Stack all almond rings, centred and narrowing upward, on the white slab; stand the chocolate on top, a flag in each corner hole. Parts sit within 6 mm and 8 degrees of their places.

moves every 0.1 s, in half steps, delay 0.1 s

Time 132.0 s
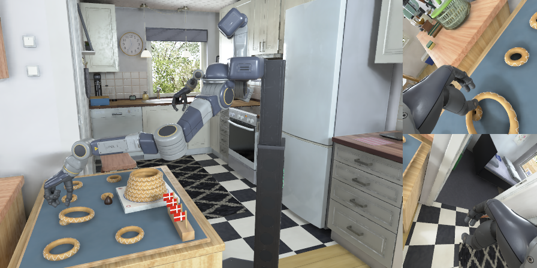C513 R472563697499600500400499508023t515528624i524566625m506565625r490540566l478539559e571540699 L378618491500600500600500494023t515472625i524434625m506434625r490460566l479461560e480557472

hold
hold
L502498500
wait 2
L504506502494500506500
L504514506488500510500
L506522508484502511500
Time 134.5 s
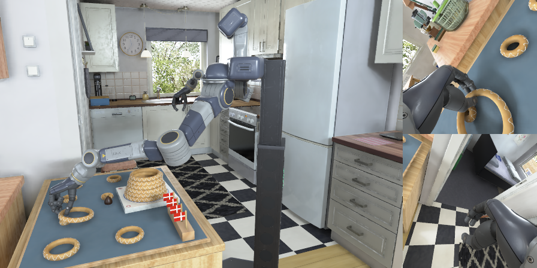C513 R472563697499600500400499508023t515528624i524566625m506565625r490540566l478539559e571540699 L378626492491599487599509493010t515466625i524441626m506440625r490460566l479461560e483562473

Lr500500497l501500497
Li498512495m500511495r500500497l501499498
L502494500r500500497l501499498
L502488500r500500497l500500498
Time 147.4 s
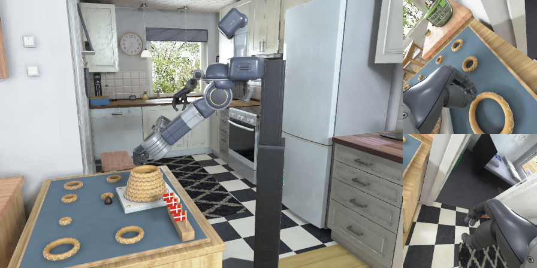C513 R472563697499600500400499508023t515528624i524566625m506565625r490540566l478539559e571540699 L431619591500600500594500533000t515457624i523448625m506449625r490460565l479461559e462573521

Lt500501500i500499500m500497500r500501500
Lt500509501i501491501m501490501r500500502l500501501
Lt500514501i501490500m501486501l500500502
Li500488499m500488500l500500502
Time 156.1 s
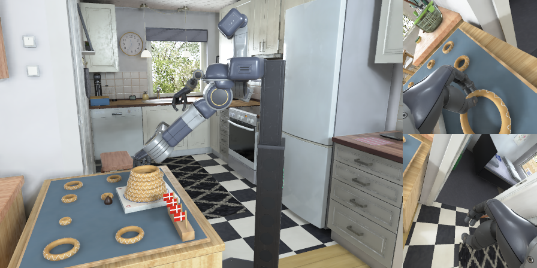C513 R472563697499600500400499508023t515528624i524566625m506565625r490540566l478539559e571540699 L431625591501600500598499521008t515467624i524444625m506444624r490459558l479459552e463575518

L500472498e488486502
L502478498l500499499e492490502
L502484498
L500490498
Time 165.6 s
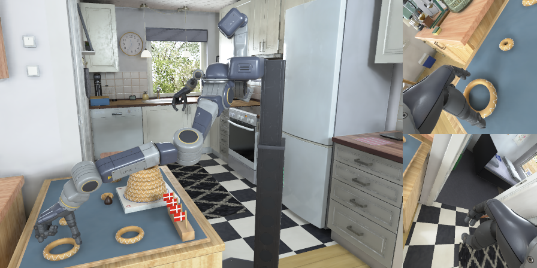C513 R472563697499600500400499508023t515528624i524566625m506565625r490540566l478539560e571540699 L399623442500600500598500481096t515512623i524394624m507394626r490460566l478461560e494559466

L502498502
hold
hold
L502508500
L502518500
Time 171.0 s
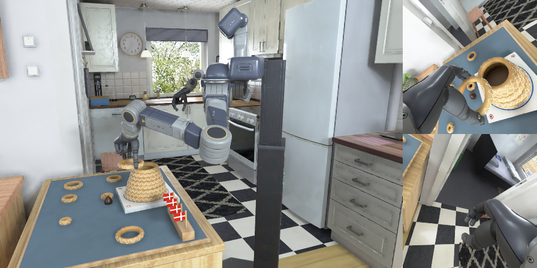C513 R472563697499600500400499508023t515528624i524566625m506565625r490540566l478539560e570540699 L438588518500600499550499413091t515507624i524401626m506400625r490457556l478459551e514556459

L539518574500524500500
L528514553500518498500
L517508531502512498500
L510504512
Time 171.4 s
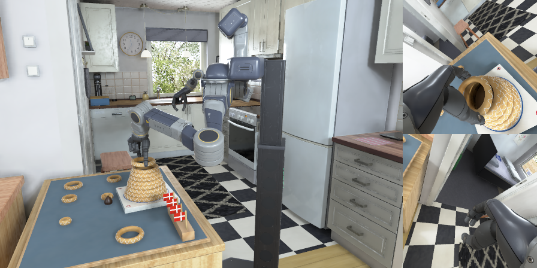C513 R472563697499600500400499508023t515528624i524566625m506565625r490540566l478539560e570540699 L445591532500600499535499407091t515507624i524401626m506400625r490457556l478459551e510558461

hold
hold
hold
hold
hold
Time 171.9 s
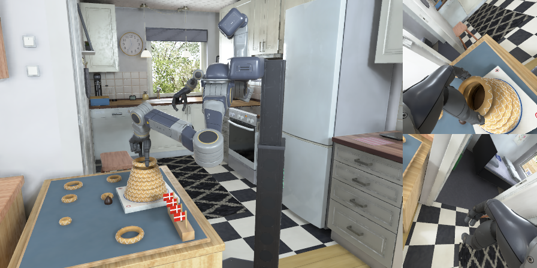C513 R472563697499600500400499508023t515528624i524566625m506565625r490540566l478539560e570540699 L446592534501600500533500406091t515507624i524401626m506400625r490457556l478459551e510559461

hold
L500500498
hold
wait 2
L504504498500500502500
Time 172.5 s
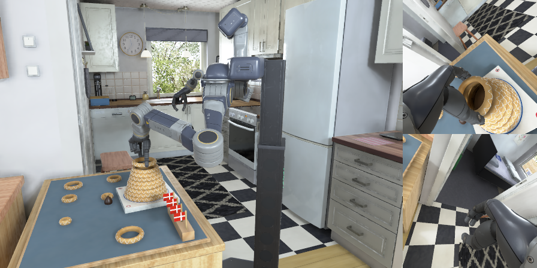C513 R472563697499600500400499508023t515528624i524566625m506565625r490540566l478539560e570540699 L446592534501600500533500406091t515507624i524401626m506400625r490457556l478459551e509559461

L504508498
L504508498
L504508498t500489502i500506501m500506501
Lt500496501i500502500m500502500
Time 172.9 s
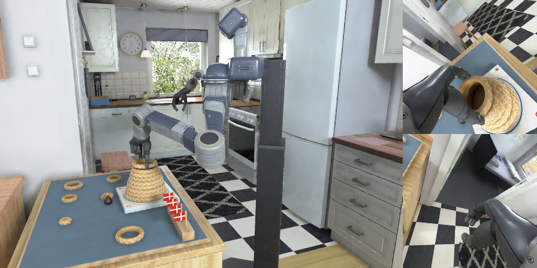C513 R472563697499600500400499508023t515528624i524566625m506565625r490540566l478539560e570540699 L446594533500600500533500406091t515507624i524401626m506400625r490457556l478459551e511560461

Lt500501500i500499500m500499500
Lt500502500i500498500m500498500
Lt500502500i500497500m500496500
Lt500503499i500497499m500496500
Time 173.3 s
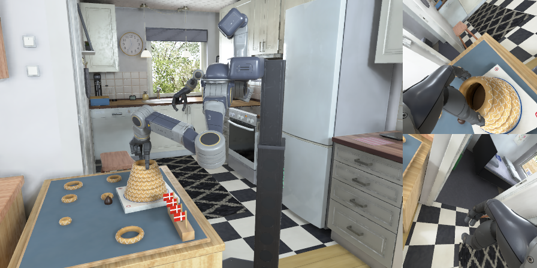C513 R472563697499600500400499508023t515528624i524566625m506565625r490540566l478539560e570540699 L446594533500600500533500406096t515509624i524399625m506399625r490457556l478459551e511561462

Lr500500503l500500503
Li500499500r500501504l500501503
Lr500502507l501502506
Li500496499
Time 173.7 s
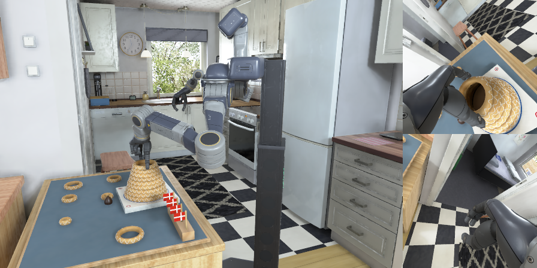C513 R472563697499600500400499508023t515528624i524566625m506565625r490540566l478539560e570540699 L446594533500600500533500406096t514512623i524398625m506395625r490458559l478459554e511561462

Lr499500503l500500503
Lr500500502l500500502
Lr500500502l500500502
hold
Lr500501501
Lr500501501
hold
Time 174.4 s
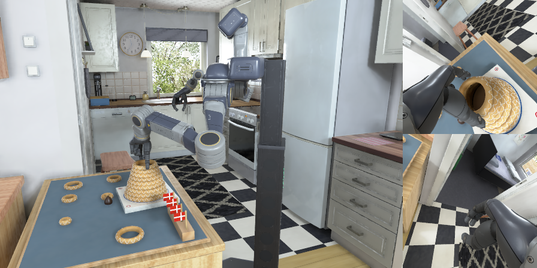C513 R472563697499600500400499508023t515528624i524566625m506565625r490540566l478539559e570540699 L446594533500600500533500406096t515512623i524396625m506395625r490460566l478461559e511561462

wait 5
L502488498
L502474494
L501464474500506500500
L500460450500512500500t501499501i500499500m500501500
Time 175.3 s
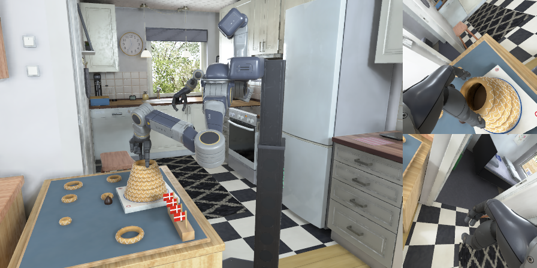C513 R472563697499600500400499508023t515528624i524566625m506565625r490540566l478539559e570540699 L446592533500600500533500406096t515512623i524396625m506395625r490460566l478461559e511560461

L501466424500516500500e521474485
L502478404500518500500e527476487
L502490396500520500500t500499500e520484493
L502502398500522500500i500501500e514488495
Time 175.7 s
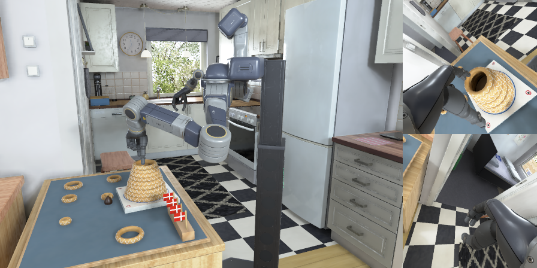C513 R472563697499600500400499508023t515528624i524566625m506565625r490540566l478539560e570540699 L446584517500600500522500403096t515511623i524395625m506396625r490460566l478461559e515555458

L500526406500520500500e510496498
L499550414500518500500e506506502
L501562418500518500500e502510504
L501566422498516500500e496508504
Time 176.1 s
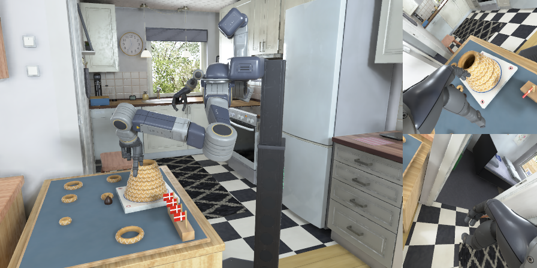C513 R472563697499600500400499508023t515528624i524566625m506565625r490540566l478539560e570540699 L446588498499600501509501400096t515511623i524397625m506396625r490460566l478461559e518554458

L501568424498516500500e488508504
L501568424498516500500e482506503
L501568424498516500500e476504503
L501568426498516500500e468500503
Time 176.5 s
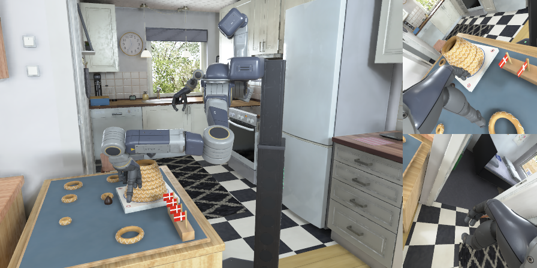C513 R472563697499600500400499508023t515528624i524566625m506565625r490540566l478539560e570540699 L446603481500600501496501400096t515511623i524396625m506396625r490460566l478461559e515556459

L503564432498514502500
L502556440500512502500
L502540458500510500500
L501522476498506500500
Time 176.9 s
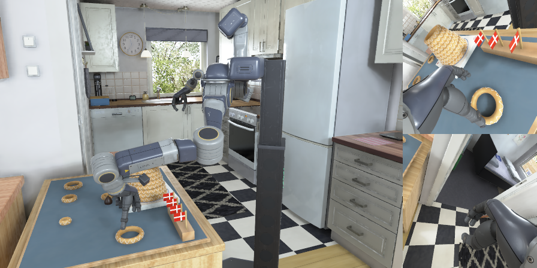C513 R472563697499600500400499508023t515528624i524566625m506565625r490540566l478539560e570540699 L446619464500600501484501401096t515511623i524396625m506396625r490460566l478461559e508557460

L502508488
hold
L502498500
hold
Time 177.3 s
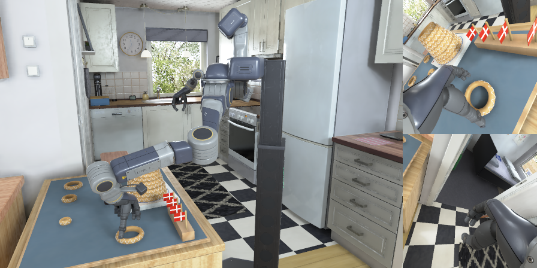C513 R472563697499600500400499508023t515528624i524566625m506565625r490540566l478539560e570540699 L446623460500600500482500402096t515511623i524396625m506396625r490460566l478461559e506557461

hold
hold
L502508500
L504516500
L504520500
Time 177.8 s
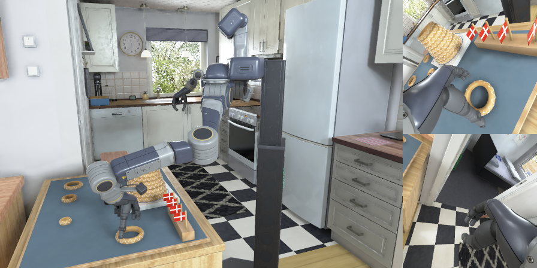C513 R472563697499600500400499508023t515528624i524566625m506565625r490540566l478539560e570540699 L446623460500600500482500402096t515511623i524396625m506396625r490460566l478461559e505557461

L502522500
L502520500
L502516500
hold
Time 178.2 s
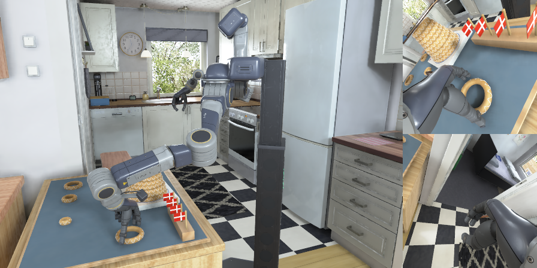C513 R472563697499600500400499508023t515528624i524566625m506565625r490540566l478539560e570540699 L446628460500600500482500402096t515511623i524396625m506396625r490460566l478461559e504559462

hold
L502500500t500494501i500506501m500504500
Lt500493501i500507501m500505500
Li500506500m500505500
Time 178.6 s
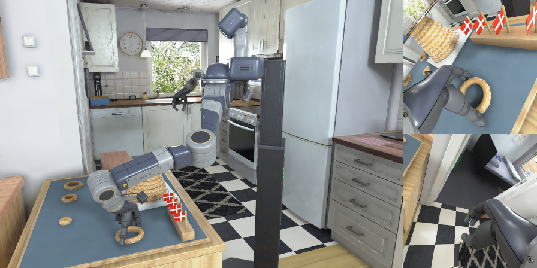C513 R472563697499600500400499508023t515528624i524566625m506565625r490540566l478539560e570540699 L446629460500600500482500402096t515510623i524397625m506396625r490460566l478461559e504560462

Li500504500m500506501
Li500504500m500506500
Lt500504499i500500501
Li500499500m500505500
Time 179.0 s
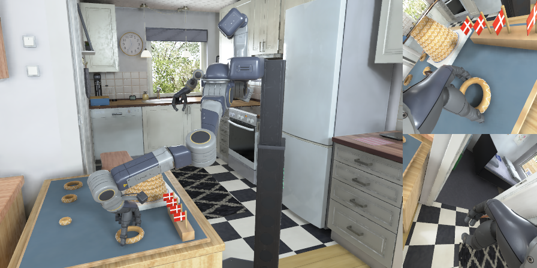C513 R472563697499600500400499508023t515528624i524566625m506565625r490540566l478539560e570540699 L446629460500600500482500402087t515504625i524404625m506400625r490460566l478461559e504560462

Lm500506501
Li500498499m500506500
hold
Li500499500m500505500
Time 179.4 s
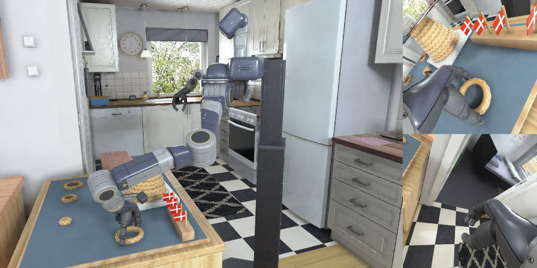C513 R472563697499600500400499508023t515528624i524566625m506565625r490540566l478539560e570540699 L446629460500600500482500402088t515508624i524403625m506407625r490460566l478461559e504560462

Lm500505500
hold
Lm500505500
Lt500495501i500502500m500501500
Lt500490502i500505501m500503500r500499499l501500499
Lt500485503i499507501m500506500r500500497l501500497
Lt500486502m500508500
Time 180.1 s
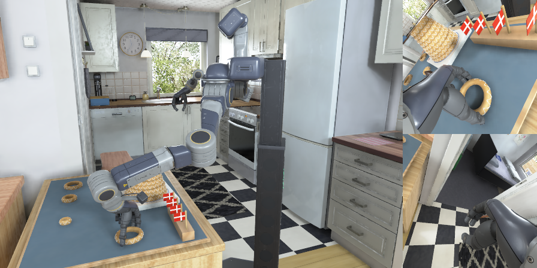C513 R472563697499600500400499508023t515528624i524566625m506565625r490540566l478539560e570540699 L446629460500600500482500402083t515506625i524406626m506409625r490460565l479461559e504560462

L502498500i500504501m500509500r500500497
L502488500r500500497l500500498
L502472504r500500497l500500498e508486492
L501452520m500510499r500500497l500500498e519482487
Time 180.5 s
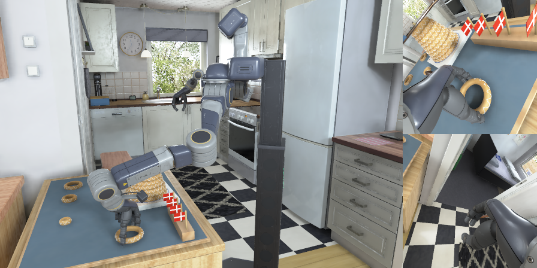C513 R472563697499600500400499508023t515528624i524566625m506565625r490540566l478539560e570540699 L446627460500600500482500402081t515504625i524407627m506409625r490460561l479460556e504559462

L503436538r500500497l500499498
L502428556
L501426568t499488502r500499498l500499498
L503428574e516486493
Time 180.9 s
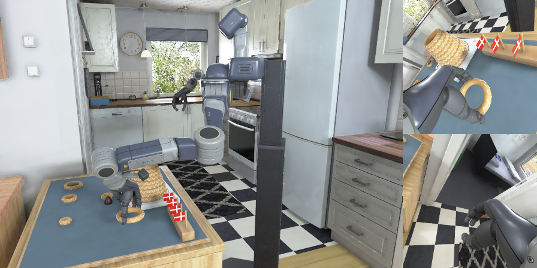C513 R472563697499600500400499508023t515528624i524566625m506565625r490540566l478539559e570540699 L446613470500600500482500402081t515505625i524408627m506409625r491460558l479460553e510556459

L501428576
L501428576r499499499l500499499
L501430578
L503430578e488484496
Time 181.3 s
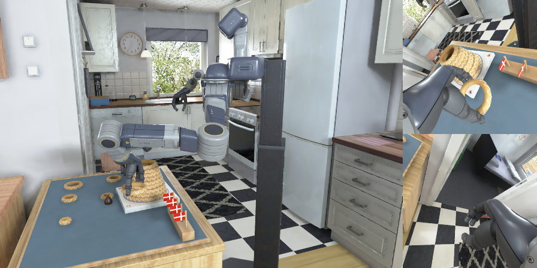C513 R472563697499600500400499508023t515528624i524566625m506565625r490540566l478539560e570540699 L446597487500600500482500402081t515505625i524408627m506409625r490459557l478459552e512554458

L503434578r500498499e480480495
L501448584e474488499
L500464594e468494503
L502486598
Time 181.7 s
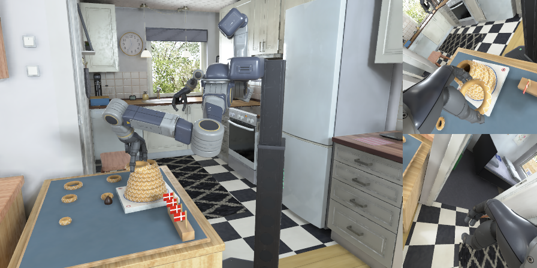C513 R472563697499600500400499508023t515528624i524566625m506565625r490540566l478539560e570540699 L446585506500600500482500402081t515505625i524408627m506409625r490457556l478458551e508550457

L502504600
L502516592
L501520580e463514517
L502516556e474506511
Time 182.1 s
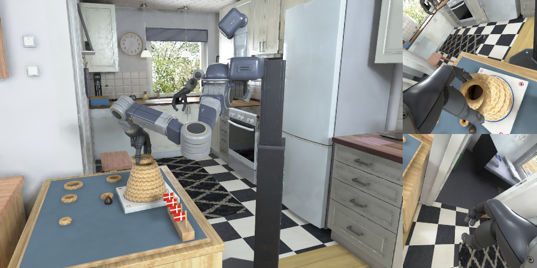C513 R472563697499600500400499508023t515528624i524566625m506565625r490540566l478539559e570540699 L446586527500600500482500402081t515505625i524408627m506409625r490457556l478458551e500553460

L503510532
L501504514
L502500502
hold
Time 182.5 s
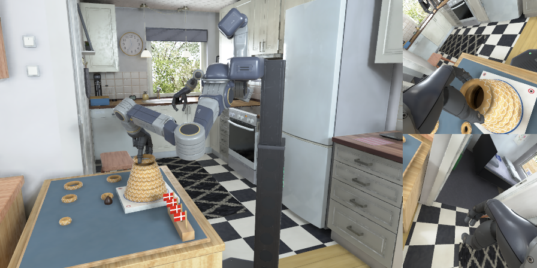C513 R472563697499600500400499508023t515528624i524566625m506565625r490540566l478539559e570540699 L446588534500600500482500402081t515505625i524408627m506409625r490457556l478458551e496554462

hold
L502504500
L502510502
L502510502
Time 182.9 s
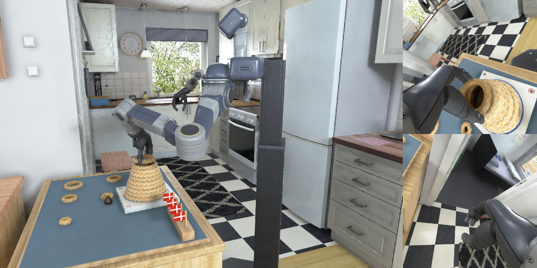C513 R472563697499600500400499508023t515528624i524566625m506565625r490540566l478539560e570540699 L446589534500600500482500402081t515505625i524408627m506409625r490457556l478458551e496554462

L502508500t500491501i499502500m500507500
Lt500497501i500501500m500502500
Lt500501500i500499500m500499500
Lt500502500i500498500m500498500
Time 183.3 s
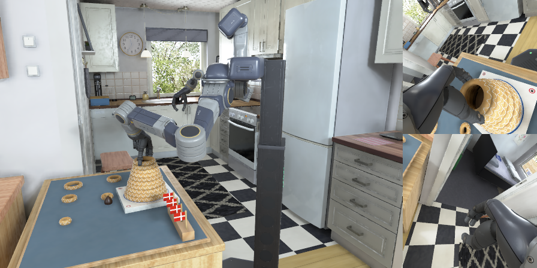C513 R472563697499600500400499508023t515528624i524566625m506565625r490540566l478539559e570540699 L446591534500600500482500402082t515506625i524408626m506409625r490457556l478458551e496556463

Lt500502500i500497501m500496500
Lt500503499i500496500m500496500
Li500496499m500490500r500501504l501502502
Lt500501500i500496499l500501503
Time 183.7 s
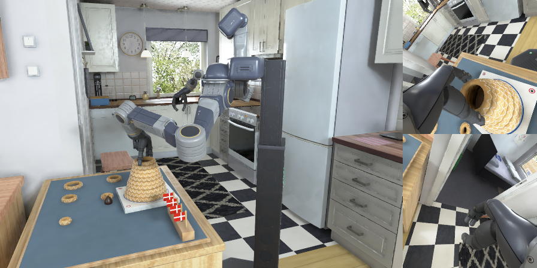C513 R472563697499600500400499508023t515528624i524566625m506565625r490540566l478539560e570540699 L446590534500600500482500402090t515509624i524404627m506404625r490457556l478458551e496556463

Li500493498r500502507l500502506
hold
Li500496499r500499503l500500503
Lr500500502l501500502
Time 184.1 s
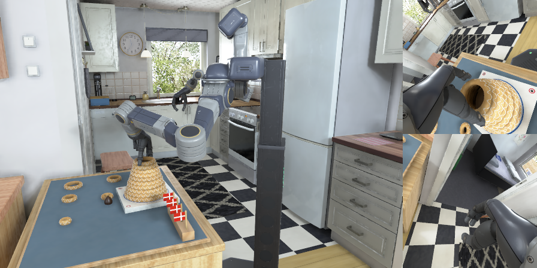C513 R472563697499600500400499508023t515528624i524566625m506565625r490540566l478539560e570540699 L446590534500600500482500402095t515509624i523401626m506397625r490459563l478461557e496556463

Lr500500502
Lr500501502
Ll500500501
L502498498
L502486498
L498474500498498500500
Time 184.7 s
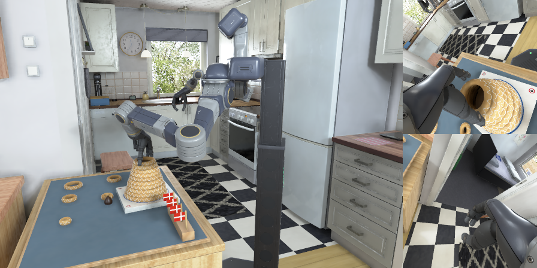C513 R472563697499600500400499508023t515528624i524566625m506565625r490540566l478539559e570540699 L446590534500600500482500402096t515509624i524397625m506397625r490459566l479461559e496556463

L480466507498490500500
L461464513500478500500t500497500i500503500m500504500e470476503
L447474516502470500500t500496501i500501500m500502500e468480507
L439490520500466500500t500491502i500502501m500504500r500500498l500500498e468486509
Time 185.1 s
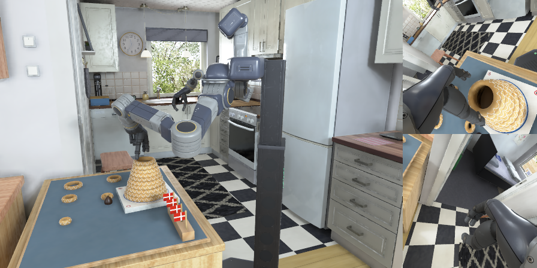C513 R472563697499600500400499508023t515528624i524566625m506565625r490540566l478539560e570540699 L441584535500600499490499400095t515508624i524398626m506398625r490459566l478461559e492552463

L435504519500464500500t500498500m500501500r500501500l501500500e467494513
L437512520500464500500t500495501i500503501m500503500r500500499l501500500e471500515
L437522520500464502500t500502500i500499500m500501500r500500501e473504517
L437530520500464502500t500497501i500501500m500504500r500500499l500500499e473506519
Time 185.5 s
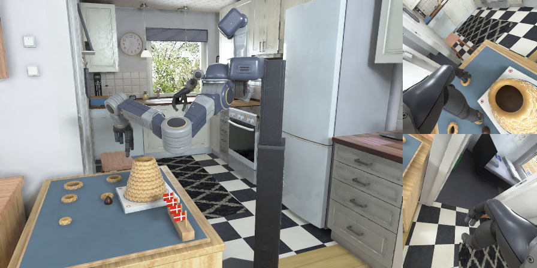C513 R472563697499600500400499508023t515528624i524566625m506565625r490540566l478539560e570540699 L427584540501600500517499401086t515502625i524401626m506401625r490460565l479461559e485550466

L437534520500464502500t500503499i500498499m500499500r500500501l500500501e471508521
L435534519500462502500t500498500i499500500m500502500r499500500l500501500e471508523
L435534519500462502500t500493500i500502500m500503500r500500498l500500498e469506525
L437534520500464502500t500503499i500501500m500498500r500500501l500500501e467504527
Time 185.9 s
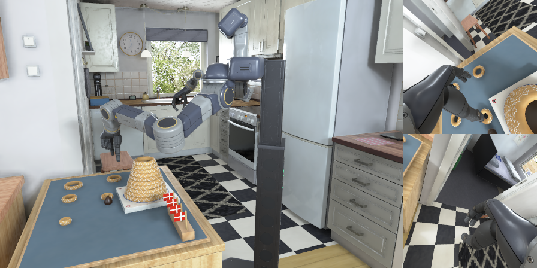C513 R472563697499600500400499508023t515528624i524566625m506565625r490540566l478539560e571540699 L412591545501600500544499410086t515502625i523400626m506402625r490460565l479461559e479551470

L437534520500464502500t500506499l500500501e467508531
L435536517500464502500e465506535
L437538520500464500500e462504539
L437538520500464500500e462506543
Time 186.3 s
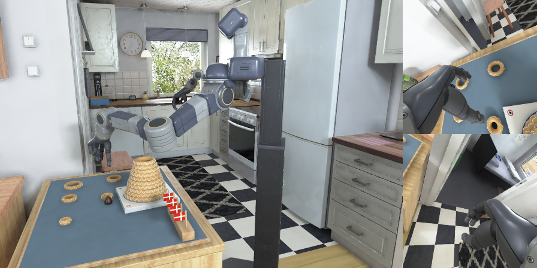C513 R472563697499600500400499508023t515528624i524566625m506565625r490540566l478539560e571540699 L398599549501600500567499426089t515505625i523401626m506401625r490460566l479461559e471552477

L437538520500464502500e462506547
L437538520500462502500
L435538519500462502500
L435538517500464502500
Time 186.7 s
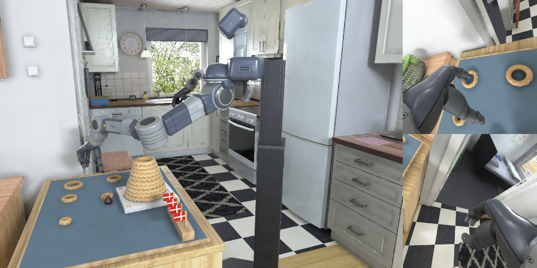C513 R472563697499600500400499508023t515528624i524566625m506565625r490540566l478539560e571540699 L383607554501600500585499448090t515506625i523401626m506401625r490460566l479461559e463553487

L437538518498464502500
L437540520498464502500
L437540520500464500500e464494593
L439538518500466500500
